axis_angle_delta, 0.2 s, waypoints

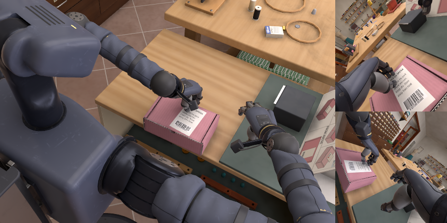R 462 -299 963, 27 21 -94, 74 58 35, 80, tips 15 -1 124, 21 94 125, 4 94 125, -13 95 122, -27 96 107. L 504 -98 886, 6 -2 -100, -96 26 -7, 13, tips 15 -34 124, 21 -62 125, 4 -62 125, -12 -62 122, -27 -65 109. Base. Camera -187 -395 1800, 54 30 -78, 52 -86 3

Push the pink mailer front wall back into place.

right position: 0.1 0.0 -0.1; rotation: -0.06 1.00 0.00 0.1; gripper: 8.0; thumb: 0.0 0.0 0.0; index: 0.0 0.1 0.0; middle: 0.0 0.0 0.0; ring: 0.0 0.0 0.0; little: 0.0 0.0 0.0
left position: -0.9 0.2 1.2; rotation: -0.11 -0.96 0.26 2.9; gripper: 4.2; thumb: -0.3 1.9 -0.1; index: 0.0 -1.6 0.0; middle: 0.0 -1.5 0.0; ring: 0.0 -1.4 0.0; little: 0.0 -1.3 0.0
base: 0.0 0.0 0.0
